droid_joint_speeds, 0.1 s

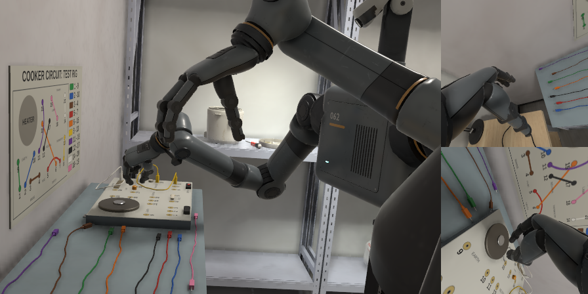R joints 3 34 2 117 -2 -89 5, 510 -474 127, -10 -54 -84, 99 -17 0, 7, tips 16 30 124, 25 62 125, 6 44 75, -13 40 66. L joints 64 71 -31 124 71 -97 60, 547 184 372, 0 0 -100, -100 0 0, 96, tips 17 13 122, 29 -106 123, 6 -107 125, -18 -107 121. Torso joints 689. Base. Camera 769 811 468, -37 -91 -17, -93 36 8

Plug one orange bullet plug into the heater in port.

[0.41, -0.31, -0.94, -0.64, -1.31, -0.23, 0.97, 0.93, 0.000, 0.000, 0.000, 0.000, 0.000, 0.000, 0.000, 0.000, 0.000, 0.000, 0.000, 0.000, 0.00, 0.00, 0.00, 0.00, 0.00, 0.00, 0.00, 0.00, 0.000, 0.000, 0.000, 0.000, 0.000, 0.000, 0.000, 0.000, 0.000, 0.000, 0.000, 0.000, 0.000, 0.000, 0.000, 0.00]
